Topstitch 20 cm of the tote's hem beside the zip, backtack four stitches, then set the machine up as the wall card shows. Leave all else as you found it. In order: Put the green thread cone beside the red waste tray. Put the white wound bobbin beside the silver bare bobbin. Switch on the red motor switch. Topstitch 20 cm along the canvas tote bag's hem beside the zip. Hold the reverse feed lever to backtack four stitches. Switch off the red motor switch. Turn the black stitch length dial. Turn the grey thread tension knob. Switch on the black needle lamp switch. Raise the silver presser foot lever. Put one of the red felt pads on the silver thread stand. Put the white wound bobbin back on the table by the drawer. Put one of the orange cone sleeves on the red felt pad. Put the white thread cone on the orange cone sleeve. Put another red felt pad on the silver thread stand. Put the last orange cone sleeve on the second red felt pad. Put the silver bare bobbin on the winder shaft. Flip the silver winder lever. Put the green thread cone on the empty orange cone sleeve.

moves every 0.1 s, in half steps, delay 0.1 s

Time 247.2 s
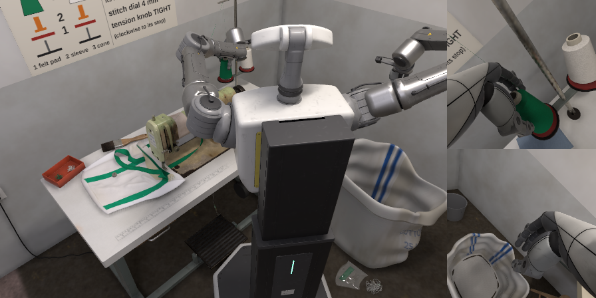C541 R665688546500600500555500583025t515530634i526571635m507572635r489543571e679601449 L496704651493599513545515412066t512491634i526409636m507409636r489455564e466637546

Li499500500r500501505
hold
hold
L502444494e507468498
L511396484502498501500e503434490
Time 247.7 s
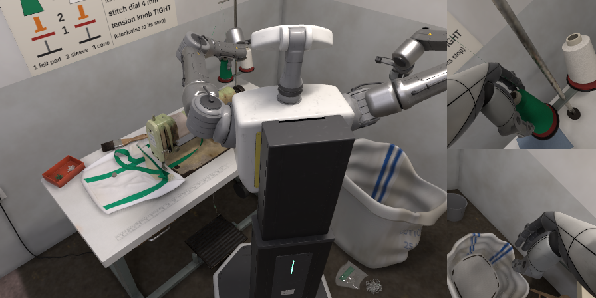C541 R665688546500600500555500583025t515530634i526571635m507572635r489543571e679601449 L496704651493599513545515412067t512491634i525408636m507408636r489456571e466637546

L541396454504496501500e501426488
L570430425506494502500e508438488
L589450411505492504500e524448490
L591460410501492502500e534454491
L592464412498494499500e543458494
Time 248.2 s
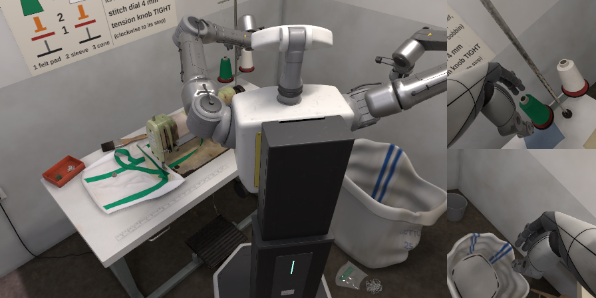C541 R665688545500600500555500583025t515530634i526571635m507572635r489543571e679601449 L507684640492598517548519414067t512491634i525408636m507408636r489456571e466619543

L592468414494494498500e550466494
L581474422492494498500e552472494
L567480436492496498500
L538488463494498498500
L510496486
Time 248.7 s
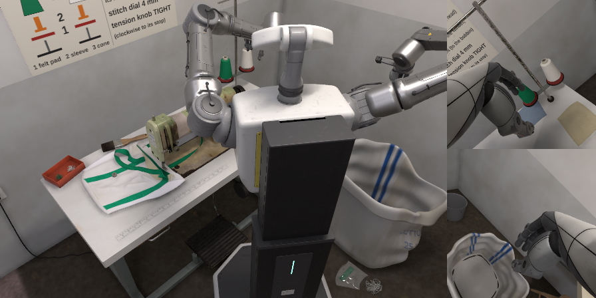C541 R665688546500600500555500583025t515530634i526571635m507572635r489543571e679601449 L533676617492599515553517417067t512491634i525408636m507408636r489456571e476609540

hold
L497498497498500499500
hold
hold
L499498498
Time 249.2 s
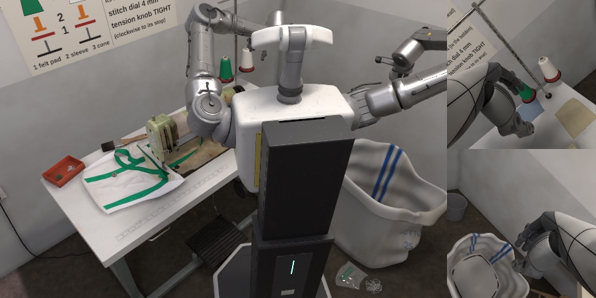C541 R665688546500600500555500583025t515530634i526571635m507572635r489543571e679601449 L534675616492599513554515417067t512491634i525408636m507408636r489456571e477609540

hold
hold
hold
hold
hold
